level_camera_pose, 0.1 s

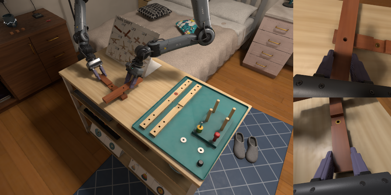R -301 805 933, 50 67 -55, -74 0 -67, 39. L -107 762 813, -38 85 -36, -68 1 73, 39. Base. Camera 825, 0 74 68, 100 0 0
R425701483550567445426500433039 L473691453462585464432501573039 B500500500

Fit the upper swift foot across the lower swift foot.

R425701483550567445426500433030 L464693459461585464433500574030
